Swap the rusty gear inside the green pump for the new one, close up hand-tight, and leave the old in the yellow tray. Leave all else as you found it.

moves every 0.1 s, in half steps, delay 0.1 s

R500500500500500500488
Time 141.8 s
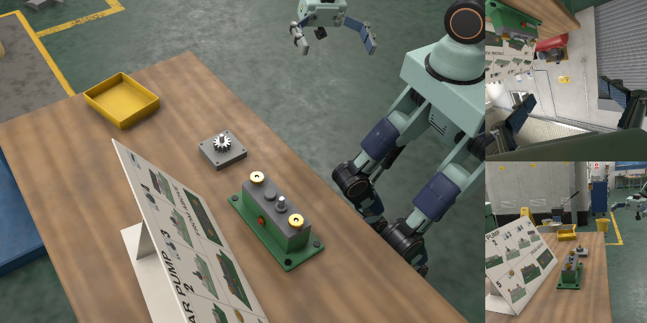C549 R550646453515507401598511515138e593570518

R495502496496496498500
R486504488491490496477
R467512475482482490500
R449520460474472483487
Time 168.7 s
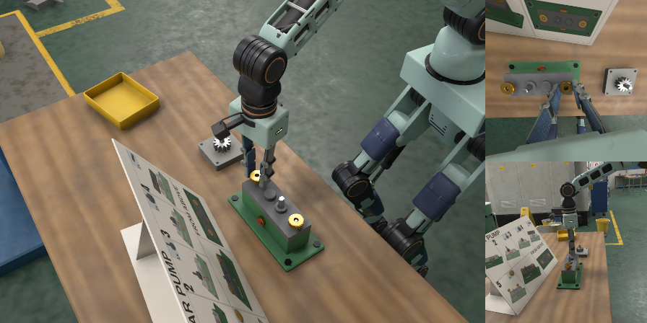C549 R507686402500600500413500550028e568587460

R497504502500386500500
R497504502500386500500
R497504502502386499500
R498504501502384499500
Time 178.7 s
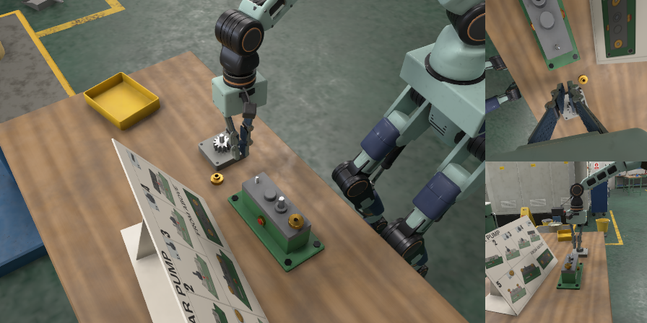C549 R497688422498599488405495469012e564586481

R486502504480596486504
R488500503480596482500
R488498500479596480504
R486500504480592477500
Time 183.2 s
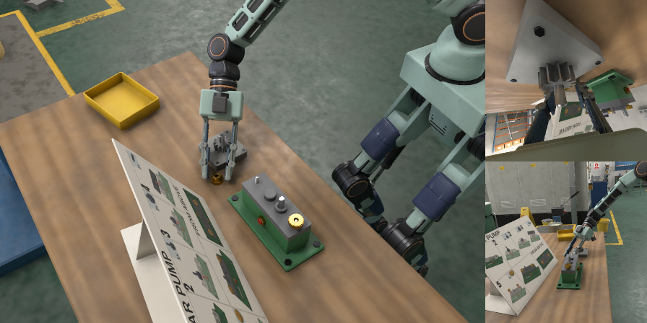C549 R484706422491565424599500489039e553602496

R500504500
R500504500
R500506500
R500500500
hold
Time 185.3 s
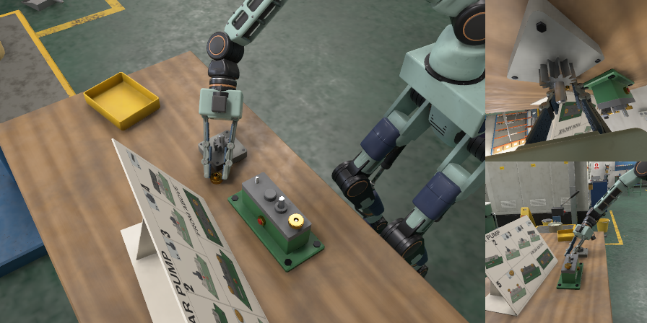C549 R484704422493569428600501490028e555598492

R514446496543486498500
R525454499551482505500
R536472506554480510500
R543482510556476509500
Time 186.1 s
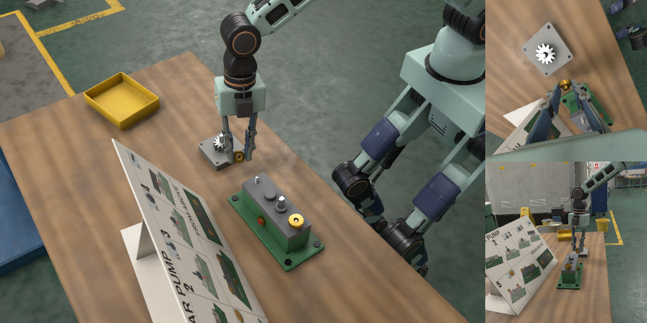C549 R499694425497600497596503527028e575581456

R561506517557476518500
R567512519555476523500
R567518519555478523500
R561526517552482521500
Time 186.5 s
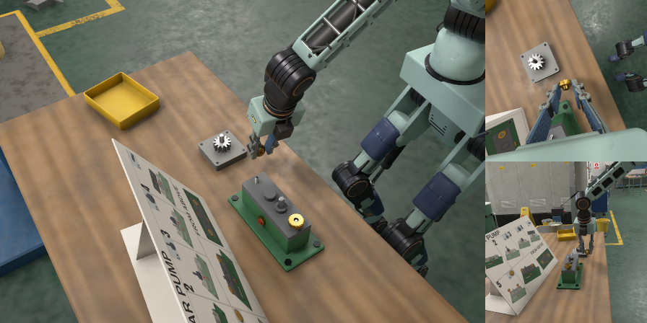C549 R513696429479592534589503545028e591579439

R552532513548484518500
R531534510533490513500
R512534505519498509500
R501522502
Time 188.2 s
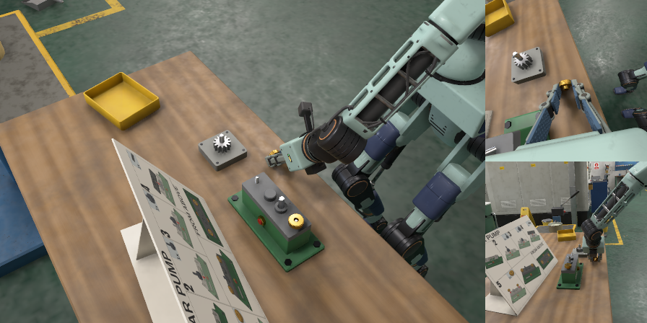C549 R521706431466577555585500552028e600589422

hold
R502502499
R500504500
R500500500
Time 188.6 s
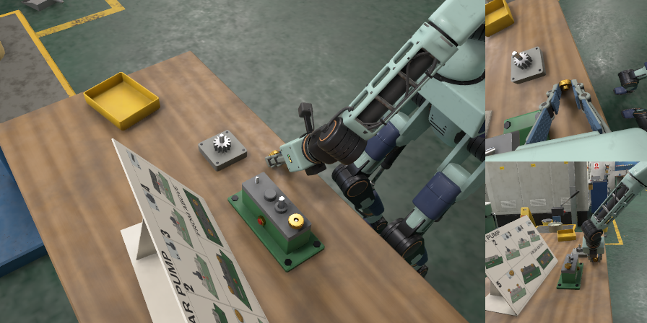C549 R521706431466576555585500552028e600590422

hold
hold
hold
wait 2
R500500500500500500512
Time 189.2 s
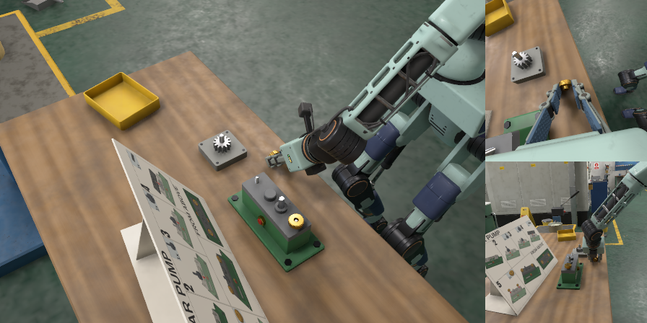C549 R521706431466577555585500552028e600589422

hold
hold
hold
hold
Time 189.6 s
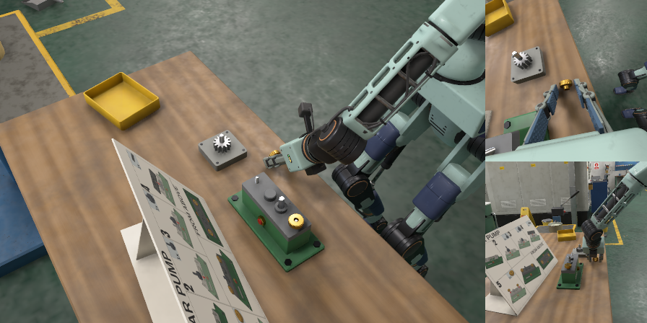C549 R521706431466577555585500552040e600589422

R500498500494500497500
R500498500486500492500
R500496504476500484500
R499494505466500478500
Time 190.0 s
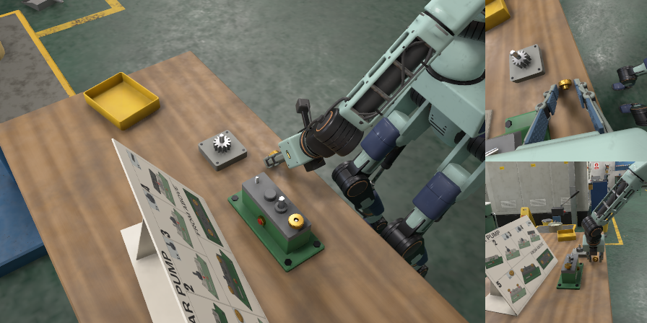C549 R521706431471584547585500552040e597585428

R497494506456500473500
R496494509451500471500
R493494509450498469500
R493496509450498469500
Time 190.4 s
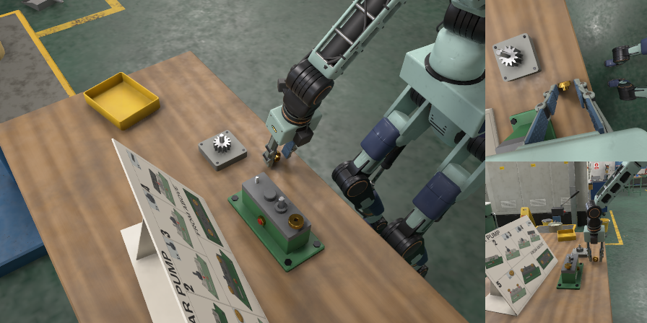C549 R520705433491598516585499553040e586575450

R493498509450500469500
R494498510447500469500
R494498510447500469500e433528611
R493498509447500469500e433544607
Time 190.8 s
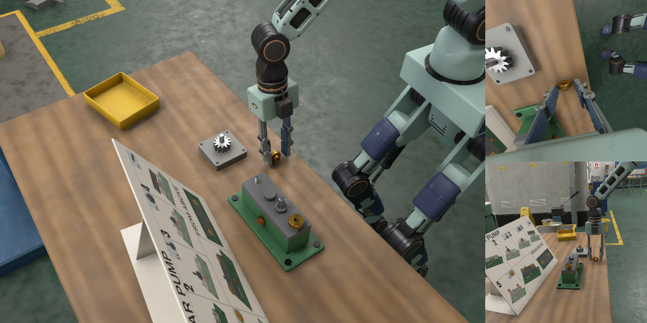C549 R519704435514597478585500552040e572578473

R493498509447500469500
R493498509448500468500
R494498510452500470500
R496498509455500475500
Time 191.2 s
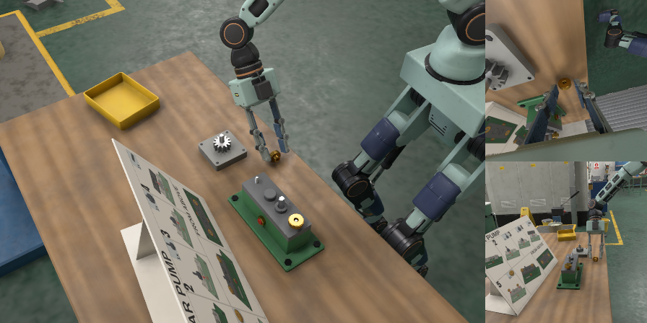C549 R517703437534577446585499552040e559592492

R497498506467500483500
R498500504479500487500
R498500501489500493500
R500500500495500496500
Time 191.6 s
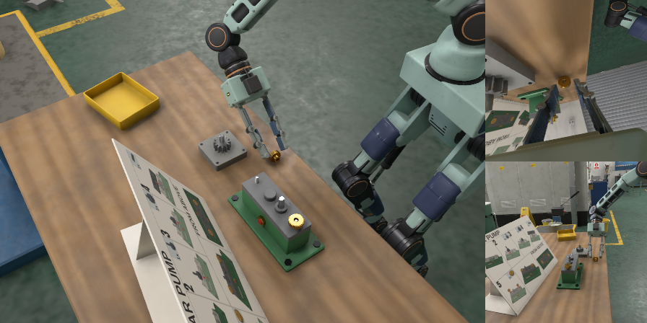C549 R516703438541562433585500552040e554601499

hold
hold
hold
R500508500
R500516500
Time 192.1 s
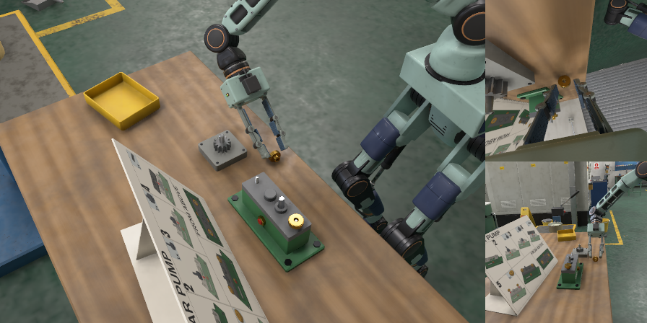C549 R516703438542561433585500552040e554602499

R499516498501500502500
R499512498
R502508499
hold
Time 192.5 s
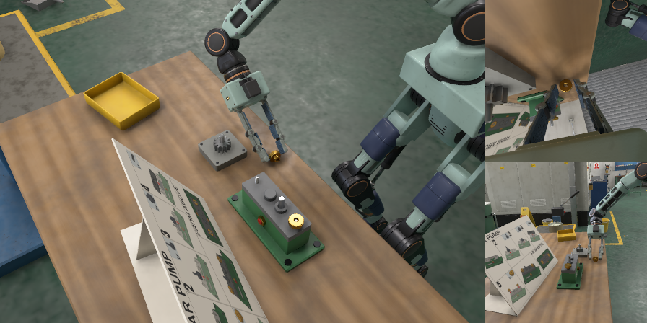C549 R516706438541562433585500552040e553604499

hold
R500498500500500500460
hold
R500500500
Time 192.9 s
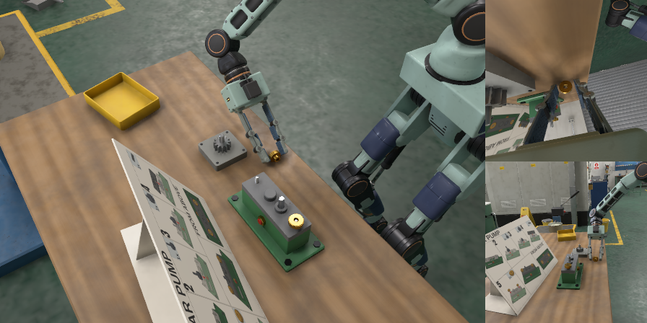C549 R516706438541562433585500552036e553603499

hold
hold
hold
hold
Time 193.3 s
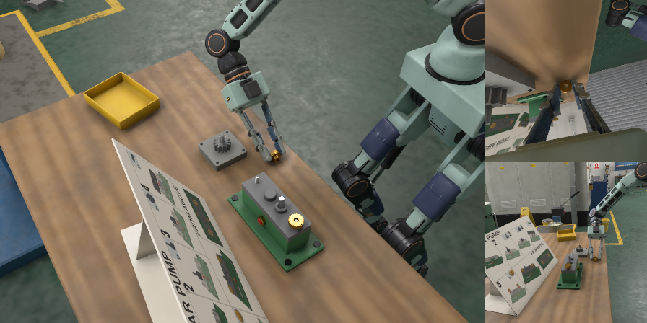C549 R516706438541562433585500552028e553603499

hold
R500492500506500503500
R502484499514500508500
R502480496529500518500
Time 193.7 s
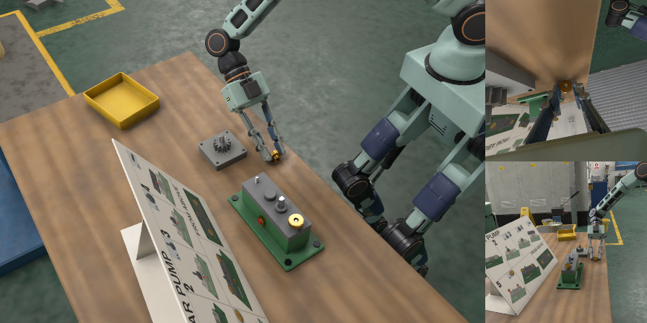C549 R516705438540565435585500552028e555599497

R503484494543500526500
R505486492553500531500
R507488491557500534500
R504492491557500534500
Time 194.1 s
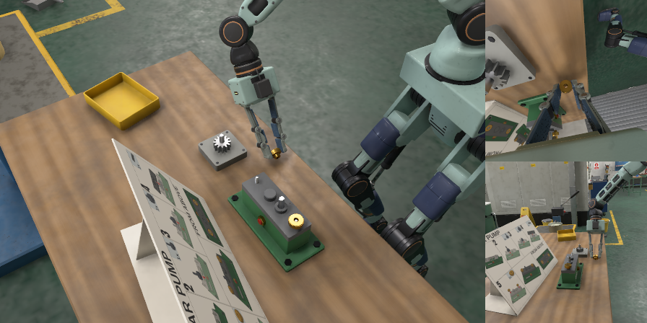C549 R517702437524589461585500552028e569581480

R504494491557500534500
R504496491560500534500
R504500491558502535500
R504504491558502535500
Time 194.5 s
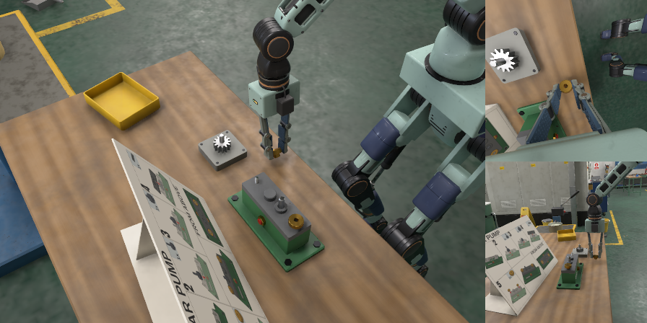C549 R519701435499600502585500552028e584574457

R504506491558500535500
R504506491556500532500
R502508492549500529500
R500510496534500522500
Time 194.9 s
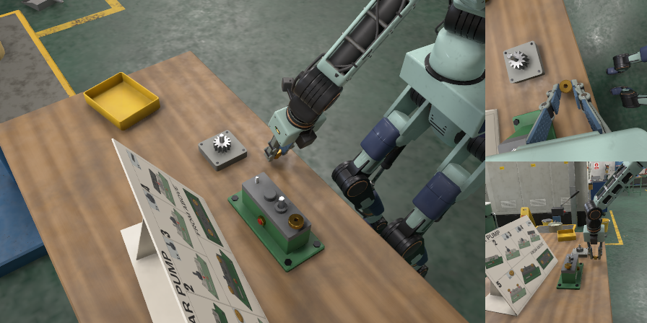C549 R520703433475588541585499552028e595582432

R501512497520500514500
R502508499510500506500
hold
hold
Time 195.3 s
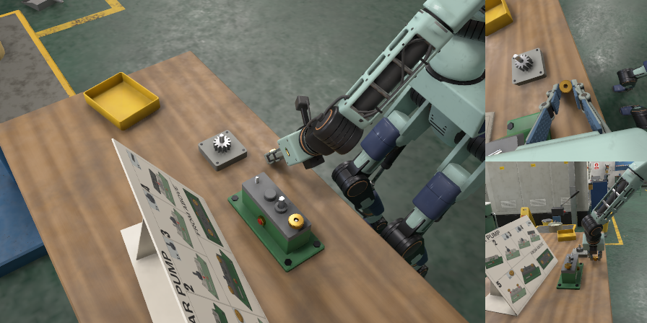C549 R520705432468579553585500552028e598587425

hold
R500502500
R500504500
R500504500
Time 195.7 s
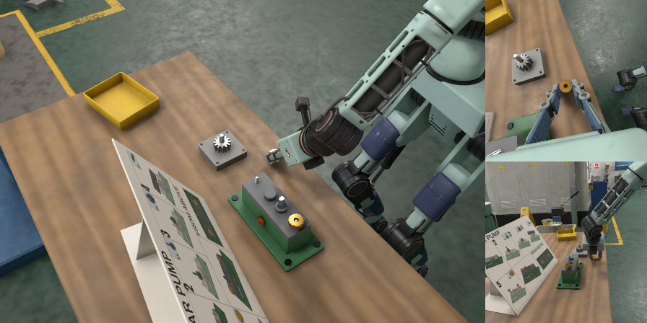C549 R520705432468579553585500552028e598587425

R500504500
R500504500
hold
R500502500
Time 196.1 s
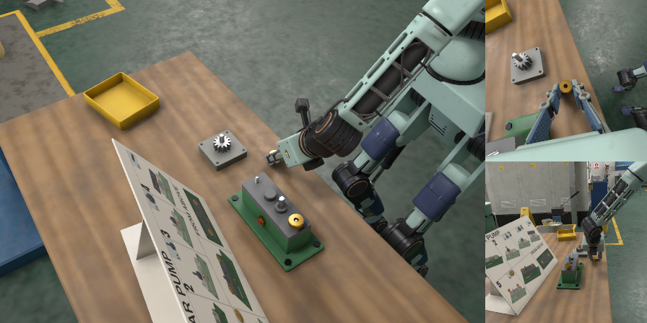C549 R520706432468579553585500552028e598587425

R500504500
hold
R500502500
R500502500
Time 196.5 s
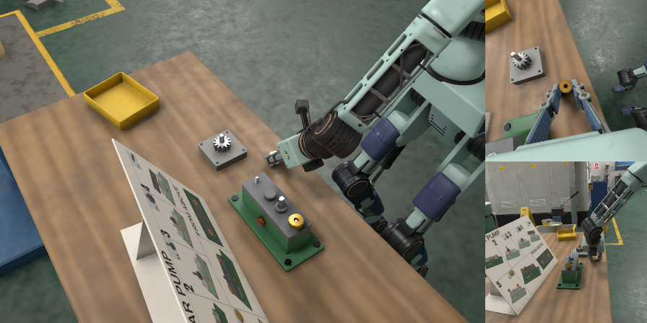C549 R520706432468579553585500552028e597588425

R500504500
R500500500
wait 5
R500500500500500500512
hold
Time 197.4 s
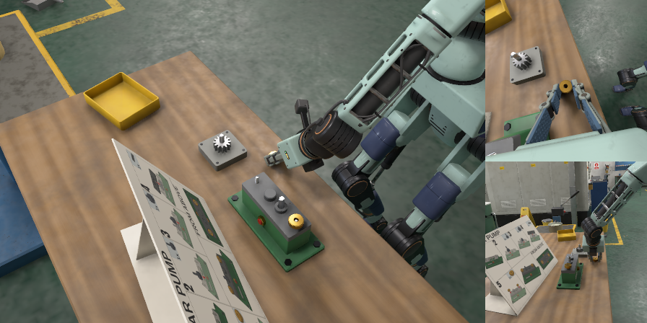C549 R520706432468579553585500552028e597588425

hold
hold
hold
R500488500496502500500
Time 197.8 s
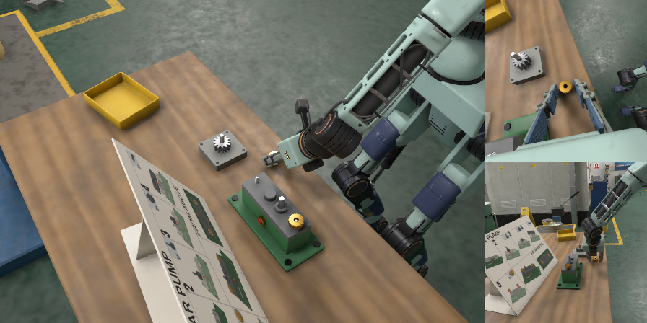C549 R520706432468579553585500552040e597588425

R500470500491506501500
R501444502485512502500
R502422499479518501503
R503406494475524501500
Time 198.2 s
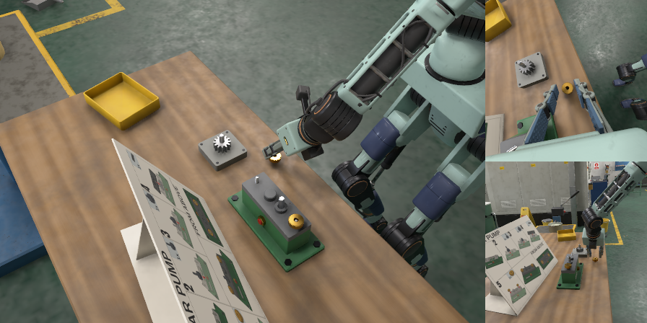C549 R520695432471584546589506545041e599579433

R503398482472526500500
R504410456474526499500
R505432430475526496500
R505462406475526496500
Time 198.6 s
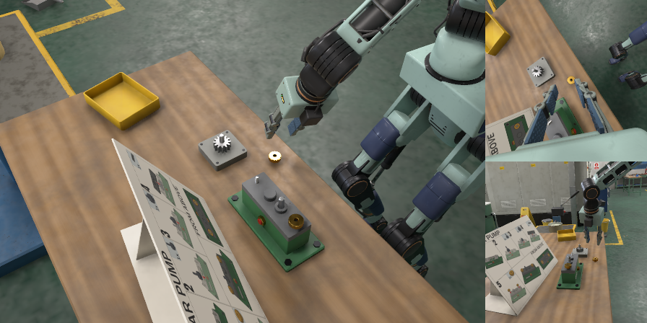C549 R521675423480592533596513524043e602571443

R505482390475528496500
R508498384475530494500
R507502382475530494500
R505502386475528494500
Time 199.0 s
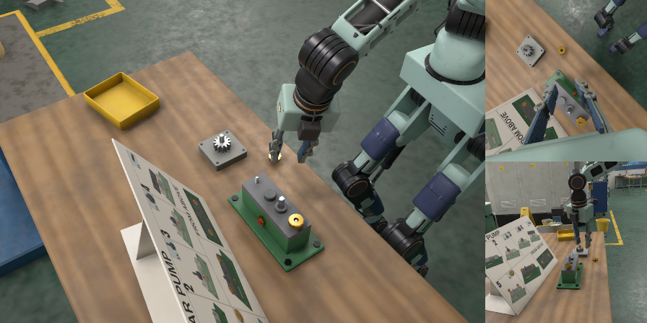C549 R523673398489598519599511500043e597577436

R507502389474528492500
R504510405479526492500
R504518428484520493500
R501528455488514495500
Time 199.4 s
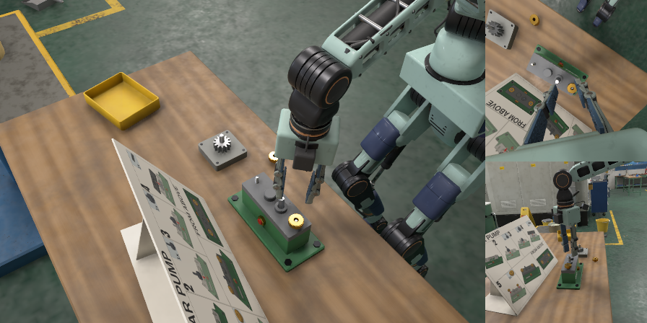C549 R524675377498600505598503480043e592586430

R499534479489512497500
R500526496492508498500
hold
hold
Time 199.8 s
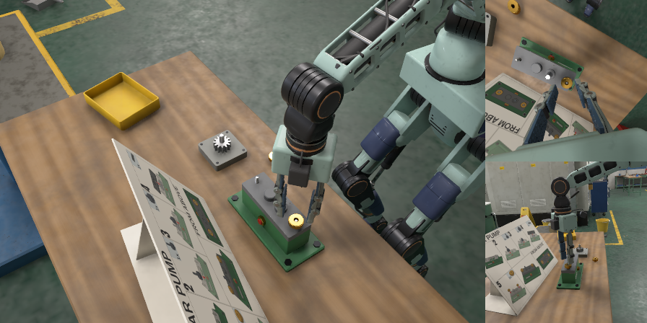C549 R524680375500600500596500473043e590587430

hold
hold
R500516500500500500497
R502532499500500500496
R503536501
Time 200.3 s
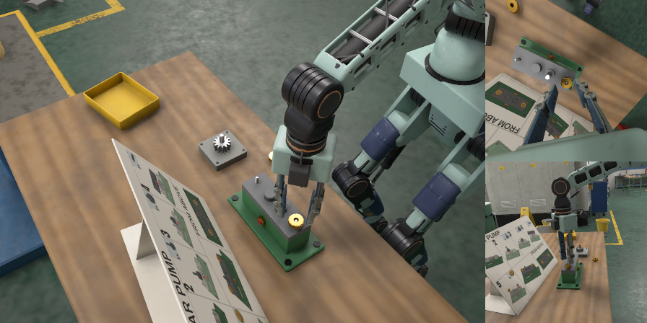C549 R524682375500600500596500474041e590588429

R503526501
R503514501
hold
hold
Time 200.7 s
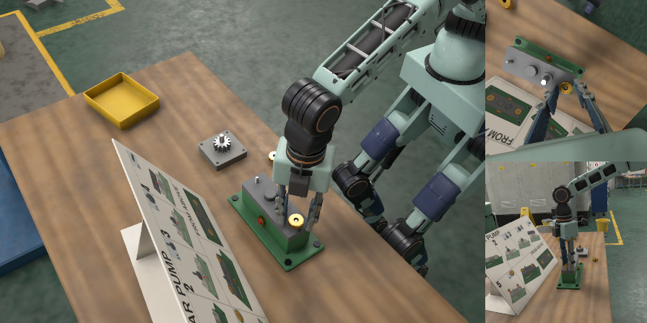C549 R525687375500600500596500474039e590588429

R500498500500500500461
hold
hold
hold
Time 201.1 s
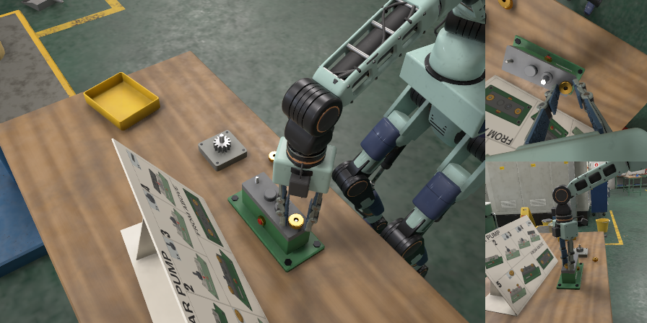C549 R525687375500600500596500474028e590588429

R500500500
hold
hold
hold
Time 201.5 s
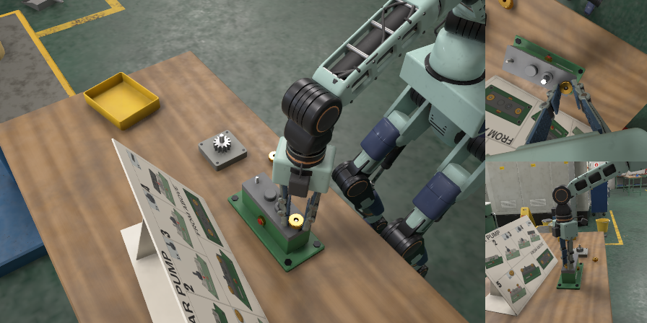C549 R525687375500600500596500474028e590589429

R500500500502450499500
R500500500502402499500
R500500500500386500500
R500500500500386500500
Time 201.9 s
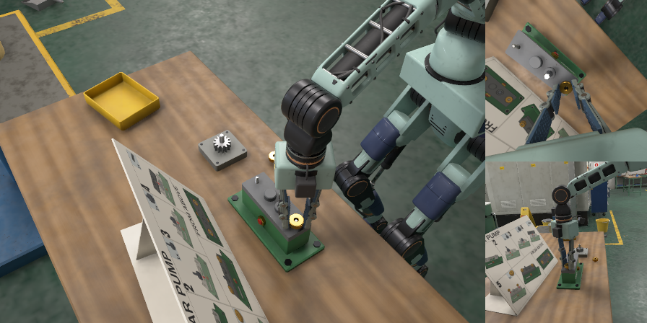C549 R525687375500600501598500521028e587588431

R498500501500388500500
R498500501500388500500e476498523
R498502501502386499500
R498502501502386499500
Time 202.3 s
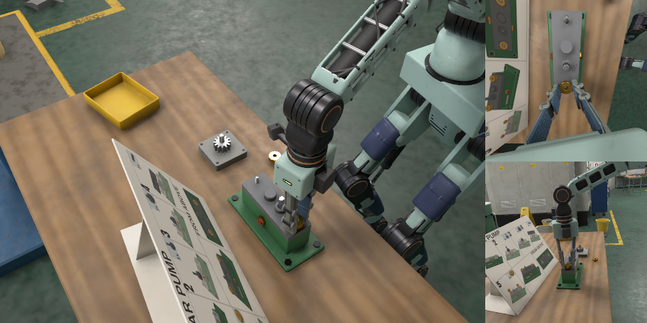C549 R525687375499600500547500588028e583587436

R498502501502386499500
R498502501503386498500
R498502501503386498500
R498502501503386498500
